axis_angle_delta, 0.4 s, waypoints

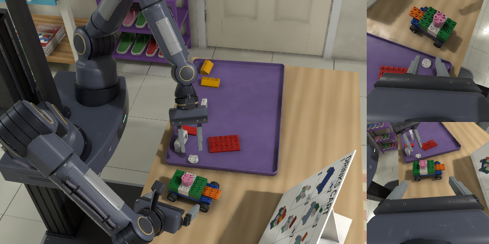R 449 -308 120, 15 81 -57, 98 -19 0, 110. L 439 -69 65, 17 -55 -82, -96 -29 0, 40. Base. Camera 691 -958 1093, -21 68 -71, 97 22 -7

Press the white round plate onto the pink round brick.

right position: 0.0 0.0 0.0
left position: 0.2 0.0 -4.6; rotation: -0.67 0.10 0.73 0.7
base: 0.0 0.0 0.0
